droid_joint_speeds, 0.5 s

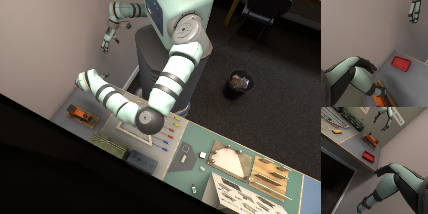R joints -19 14 -13 142 43 -94 20, 288 -187 120, -1 1 -100, 90 43 0, 81, tips 13 -10 103, 18 89 104, 3 90 105. L joints 63 54 -70 108 77 -53 31, 479 82 183, -1 0 -100, -58 82 1, 50, tips 13 -8 105, 18 -70 105, 4 -71 105. Torso joints 272. Base. Camera 367 577 932, -21 -34 -92, -91 41 6

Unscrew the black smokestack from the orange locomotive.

[0.04, 0.01, 0.03, -0.05, 0.05, -0.01, 0.00, 0.00, 0.000, 0.000, 0.000, 0.000, 0.000, 0.000, 0.000, 0.000, 0.000, 0.02, -0.05, -0.01, -0.08, 0.04, 0.00, -0.04, 0.38, 0.000, 0.000, 0.000, 0.000, 0.000, 0.000, 0.000, 0.000, 0.000, 0.000, -0.004, 0.002, 0.003]
